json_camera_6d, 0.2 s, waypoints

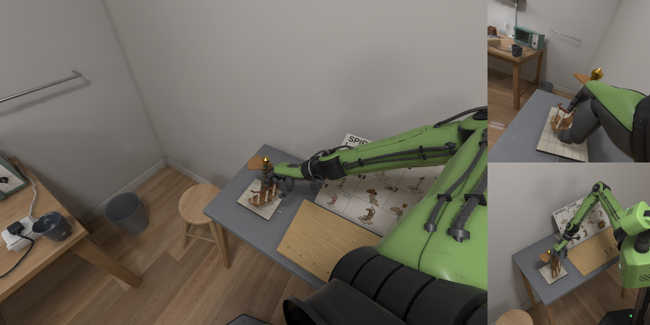R 107 95 681, -28 74 61, -72 -58 37, 26, tips 15 18 124, 15 76 125, 6 43 74, -10 40 66. Base. Head -29 46. Camera 699, 0 -70 -72
{"arm": {"position": [0.107, 0.095, 0.681], "rotation": [-0.629, 0.338, -0.701, -0.725, -0.581, 0.371], "gripper": 0.026, "thumb": [0.015, 0.018, 0.124], "index": [0.015, 0.076, 0.125], "middle": [0.006, 0.043, 0.074], "ring": [-0.010, 0.040, 0.066]}, "base": [0.000, 0.000, 0.000], "head": [-0.499, 0.801]}

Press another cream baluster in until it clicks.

{"arm": {"position": [0.107, 0.090, 0.673], "rotation": [-0.561, 0.294, -0.774, -0.763, -0.546, 0.346], "gripper": 0.027, "thumb": [0.015, 0.018, 0.124], "index": [0.015, 0.076, 0.125], "middle": [0.007, 0.044, 0.076], "ring": [-0.010, 0.040, 0.066]}, "base": [0.000, 0.000, 0.001], "head": [-0.498, 0.801]}
